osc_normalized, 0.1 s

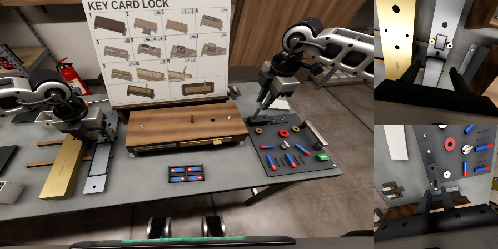R 467 -268 117, 0 0 -100, -99 -10 0, 26. L 376 286 54, -1 -1 -100, 10 -99 1, 72. Base. Head -1 53. Camera 114 -2 468, 60 -1 -80, -2 -100 0

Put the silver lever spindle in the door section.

[0.000, 0.004, -0.033, 0.000, 0.000, 0.000, 0.53, 0.000, 0.000, 0.000, 0.000, 0.000, 0.000, -0.30, 0.000, 0.000, 0.000, 0.000, 0.000]
